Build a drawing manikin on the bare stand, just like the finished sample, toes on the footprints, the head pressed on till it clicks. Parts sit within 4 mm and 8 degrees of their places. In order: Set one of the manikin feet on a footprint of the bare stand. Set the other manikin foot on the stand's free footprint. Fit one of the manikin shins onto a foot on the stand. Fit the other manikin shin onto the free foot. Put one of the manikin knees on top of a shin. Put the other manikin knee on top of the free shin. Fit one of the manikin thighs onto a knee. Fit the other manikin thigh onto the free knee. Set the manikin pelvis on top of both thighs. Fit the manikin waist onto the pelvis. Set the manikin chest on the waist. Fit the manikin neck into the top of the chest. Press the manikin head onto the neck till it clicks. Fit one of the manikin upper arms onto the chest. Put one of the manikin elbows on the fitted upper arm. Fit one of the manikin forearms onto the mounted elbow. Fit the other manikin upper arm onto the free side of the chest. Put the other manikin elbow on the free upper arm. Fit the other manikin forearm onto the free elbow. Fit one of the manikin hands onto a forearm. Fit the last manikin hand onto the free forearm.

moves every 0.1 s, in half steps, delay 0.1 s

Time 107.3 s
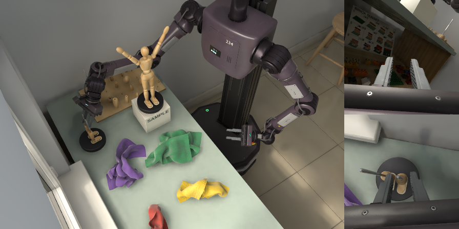C555 R394833474466586463426500567029e467808552 L566895496401488505510457590030e649823491

R502396500e495454450
R502396500e497448449
R503406496e498448455
R504424491
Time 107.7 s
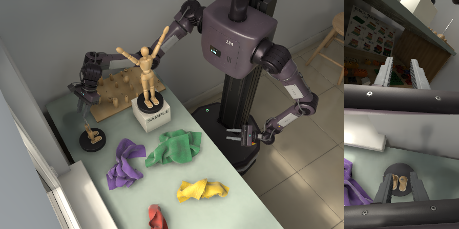C555 R394811473466586462426500567029e467798541 L566895496401488505510457590030e649823491

R510462479500498502500
R514496470497496504500
R510508479
hold
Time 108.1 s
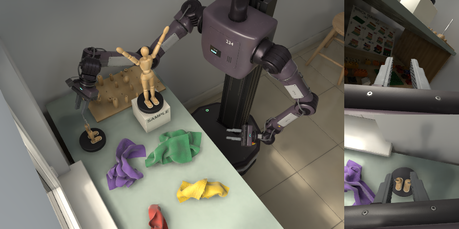C555 R396805468466586461424499565029e467795539 L566895496401488505510457590030e649823491

hold
hold
B499500499
B495503493
